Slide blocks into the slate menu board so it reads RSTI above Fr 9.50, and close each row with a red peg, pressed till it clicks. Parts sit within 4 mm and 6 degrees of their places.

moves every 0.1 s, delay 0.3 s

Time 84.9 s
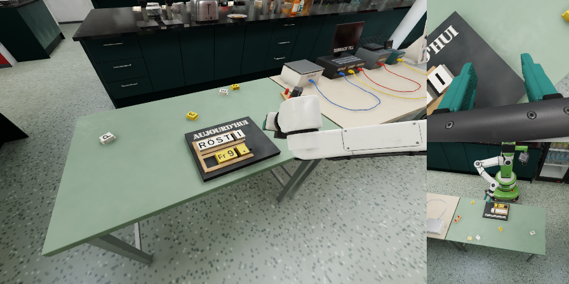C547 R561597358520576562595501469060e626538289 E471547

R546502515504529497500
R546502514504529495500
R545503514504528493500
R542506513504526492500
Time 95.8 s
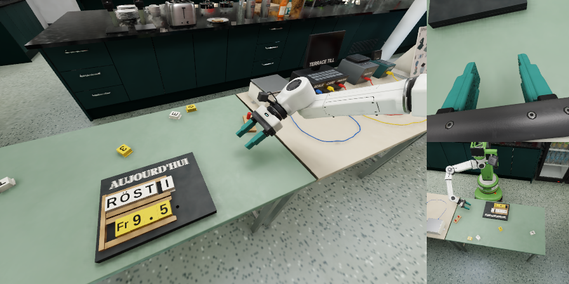C547 R525602344429563470462500592053e611530298 E471547

B510454500
B509460500
B507466500
B506473500
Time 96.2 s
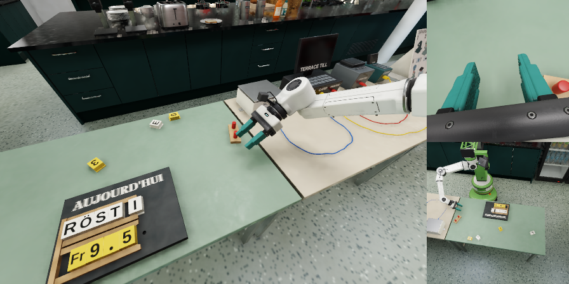C547 R525602344429563470462500592053e614530301 E471547

B504481500
B502489500
hold
hold
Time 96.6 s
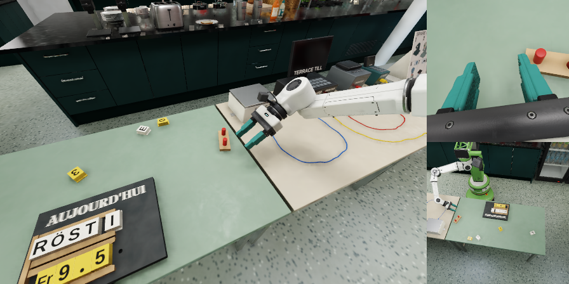C547 R525602344429563470462500592053e613530300 E471547

hold
hold
E504501
E523506
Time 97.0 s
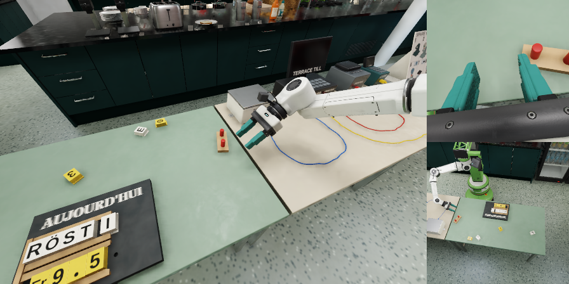C547 R525602344429563470462500592053e614530301 E471547

E554513
E586521
E608526
E613527
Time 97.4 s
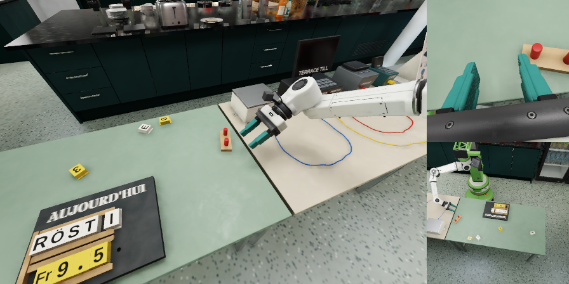C548 R536601341426563477470500595053e620530290 E476548

E599523
E568516
hold
hold
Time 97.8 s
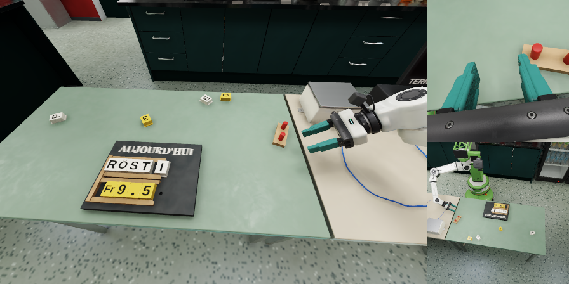C555 R586599311424563516521500598053e635527225 E506555

hold
hold
hold
hold
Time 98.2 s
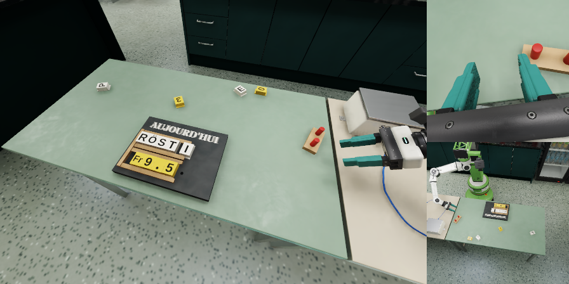C556 R593598304426563522529500596053e634527215 E510556

R499499501500501500507
R496498509500504500500
R492497520500509500500
R486495533501515501500
R482493543501521501500
R479493549500524501500
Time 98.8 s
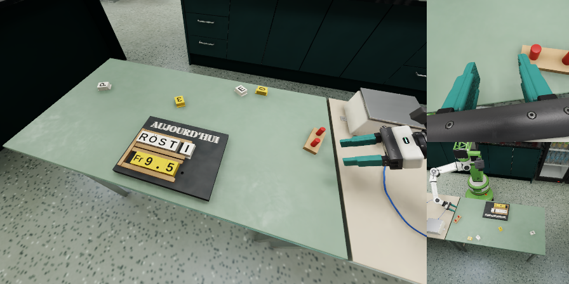C556 R591598308427563527535500594055e634527216 E510556

R479493552501525500500
R480494552501525500500e491491528
R480494551501525500500e488487533
R480496551501525500500e482488539
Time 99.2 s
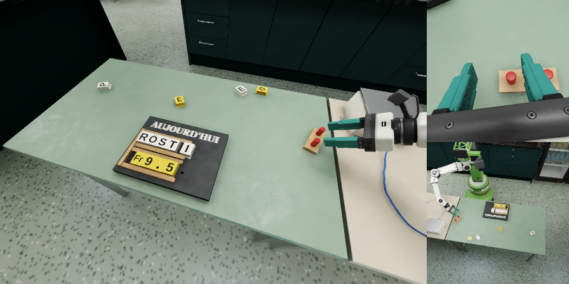C556 R584596325437562546559501581060e632527223 E510556

R481497551502526500500e479488542
R481498551502526500500e473485546
R481497551502525500500e465481551
R482502549500525500500e457481553
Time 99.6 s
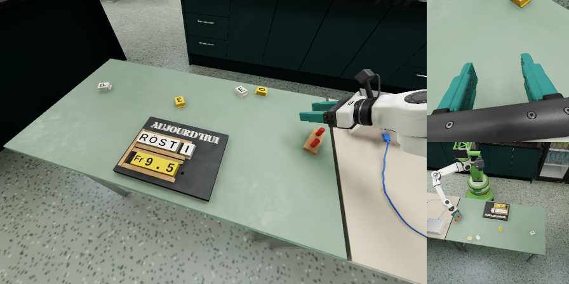C556 R574594350460562568586500550060e625522239 E510556

R482499550501526500500e451484552
R481500549502526499500e448495549
R482502549502526499500e448510544
R482505548501525499500e449525538
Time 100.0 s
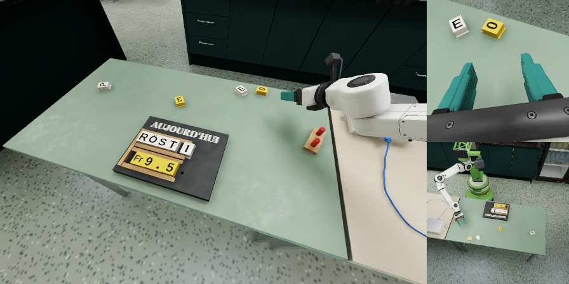C556 R568594368482561578598501521060e608515260 E510556

R482508544501524499500
R485517533500519499500
R489525523500514499500e465556513
R496528511500508499500e483560503
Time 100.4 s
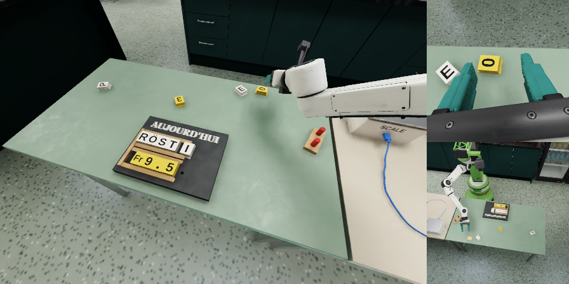C556 R559595391515559579598501481060e586523277 E510556

R501527503
R501513501
hold
hold
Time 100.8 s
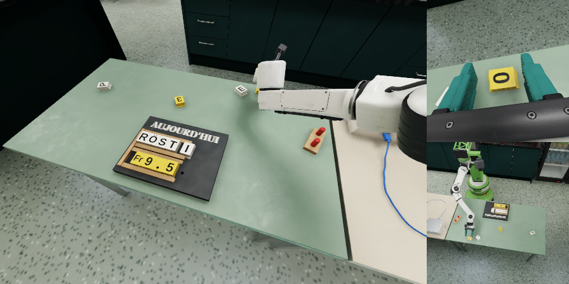C556 R556606397525560576595500469060e576542280 E510556

hold
hold
R501500499
R502501499
hold
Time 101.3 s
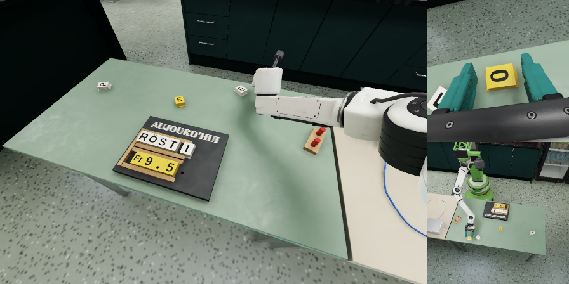C556 R556608397525559577595500469060e575543280 E510556

hold
R500499500
hold
R500500501
R500505504
R499512506
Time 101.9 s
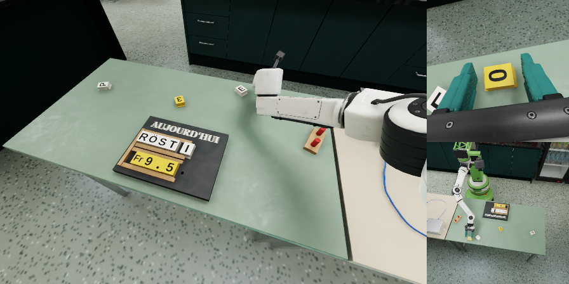C556 R557608397525559577595500469060e576543280 E510556

R499515505
R500514503
R500509501
hold
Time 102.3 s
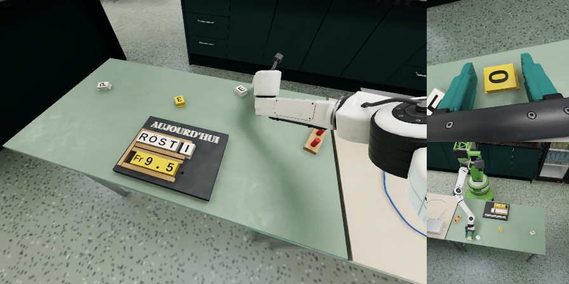C556 R557612399525559577595500469060e572547281 E510556

hold
R500499499500500500474
hold
hold
hold
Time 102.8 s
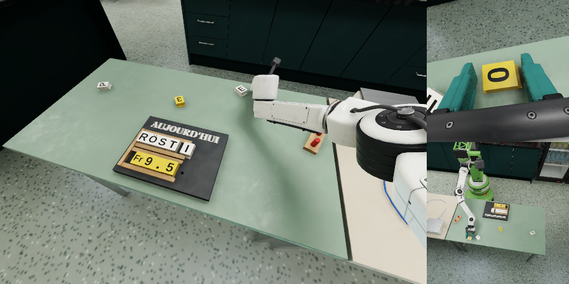C556 R557615400525559577595500469060e570549280 E510556

hold
hold
hold
hold
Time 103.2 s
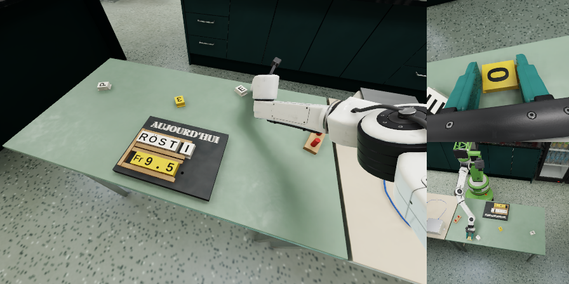C556 R557615400525559577595500469043e571549280 E510556

R500488500
R499475499
R497461496500498500500
R492456490500495500500e524464498
R483460479500490500500e532463491
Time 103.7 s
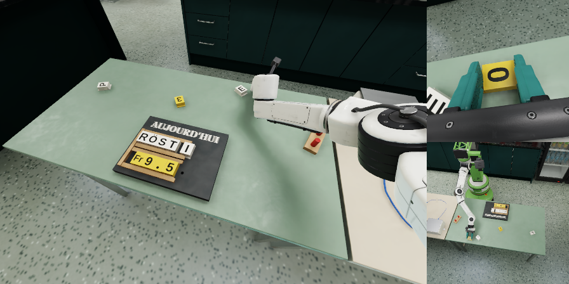C556 R557611399526559577595500469043e573546281 E510556

R474472467500485500500e536470486
R468484459500482500500e535478483
R465490456500480501500
R463495455499478501500
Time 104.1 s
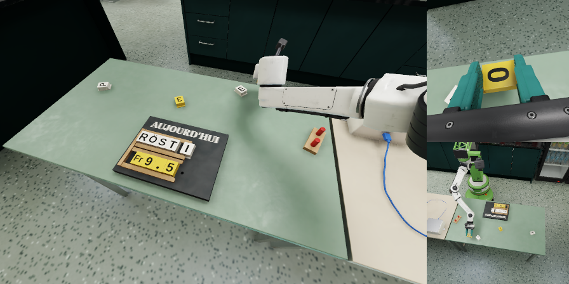C556 R550594391515559580598499482043e585532277 E510556

R463496454499478500500
R463497453500478500500
R463498453500479500500
R463498453499479500500
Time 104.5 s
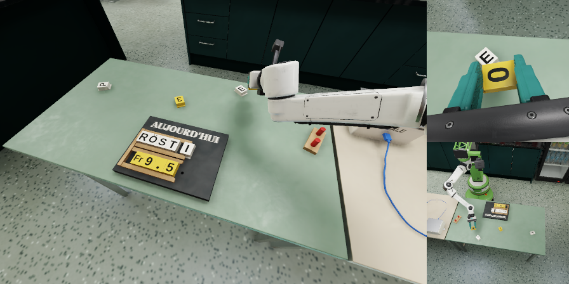C556 R535591372491559580599500512043e597526270 E510556

R462499452499478501500
R463500451500478501500
R464501451500478500500
R463502451500478500500
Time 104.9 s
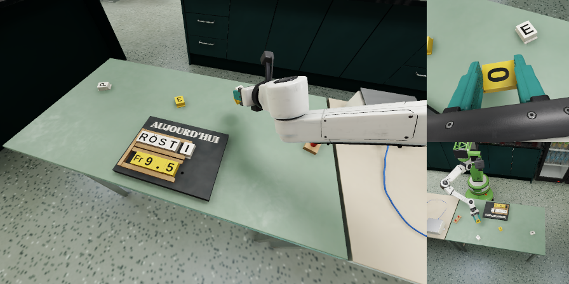C556 R519590352467559574591500541043e604524265 E510556

R464503451499478500500
R464504451499478500500
R464504450500479500500
R465505450500479500500
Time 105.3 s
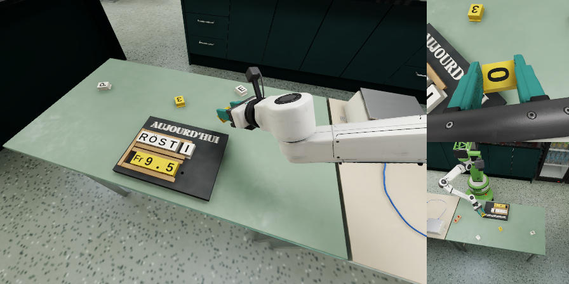C556 R504591332446559560574500567043e606524263 E510556

R465505450499479500500
R466507452499479500500
R470510455500481500500
R478517466500485501500
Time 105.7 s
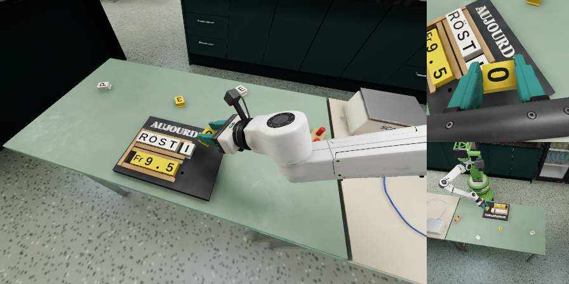C556 R491592313432559544554499584043e604524265 E510556

R486524479500491500500
R493525490499496500500
R498521497
R500512500500500500500
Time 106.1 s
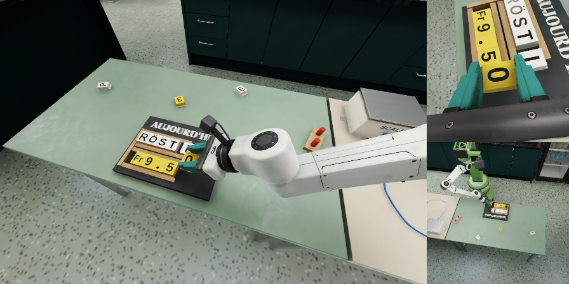C556 R480598297423559526531500595043e600530268 E510556

R500504500
hold
hold
R500506500
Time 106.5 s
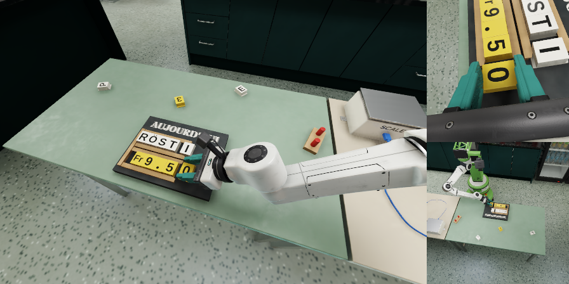C556 R478605295423559524529500596043e599536268 E510556

R499512501
R495510502
R491505503
R485501504
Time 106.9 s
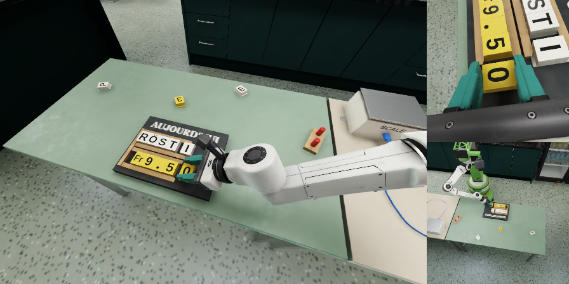C556 R478608295423559524530500596043e599538268 E510556

R481501506
R478501506
R480501506500500500510
R487501504500500500509e490506505
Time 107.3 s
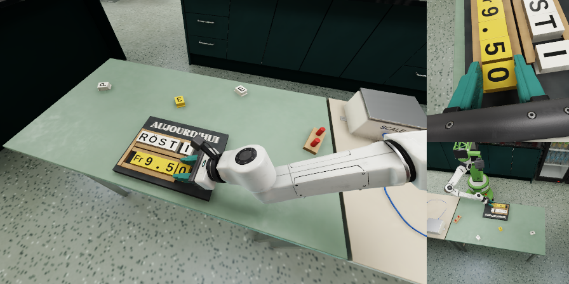C556 R471609298423559524529500596043e594540271 E510556

Re497505501
hold
hold
hold
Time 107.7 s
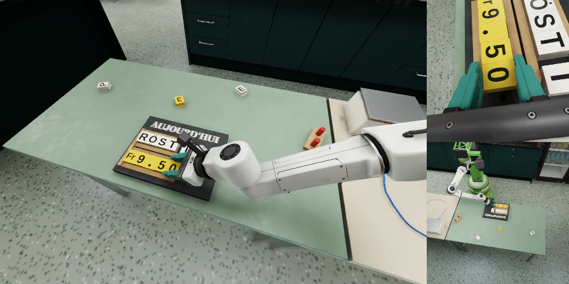C556 R467609299423559524529500596046e589541274 E510556

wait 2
R500487500
R502474501
R510465503500503500500
R521464507500508500484
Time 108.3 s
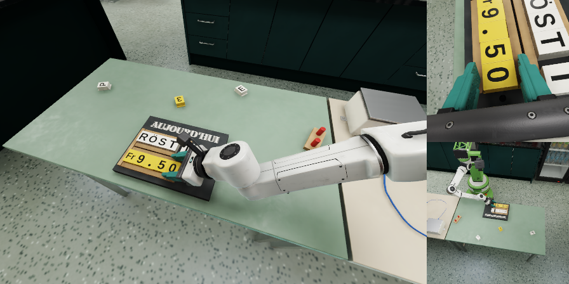C556 R467607299423559524530500596052e589539274 E510556

R536472512500514500500
R549484517500519499500
R557491519499521499500
R558494519499521500500
